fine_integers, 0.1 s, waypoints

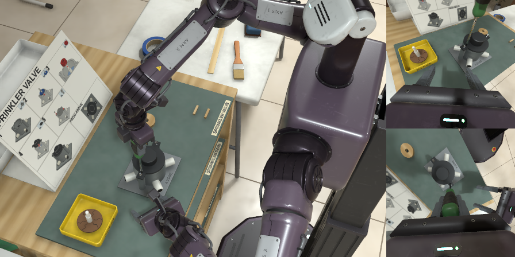R 492 114 249, 1 -1 -100, -87 50 -1, 29. L 422 218 130, 63 -43 -65, -57 -82 0, 76. Base. Camera 91 801 1434, 19 -55 -81, -94 -35 1
49226,11420,24854,-15775,27153,-217,2889,42249,21793,13036,25266,-7870,11724,7557,0,0,0

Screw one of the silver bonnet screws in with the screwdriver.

49157,11607,25454,-15939,27032,-76,35,42268,21741,13057,25216,-7883,11833,7557,-18,-35,-1
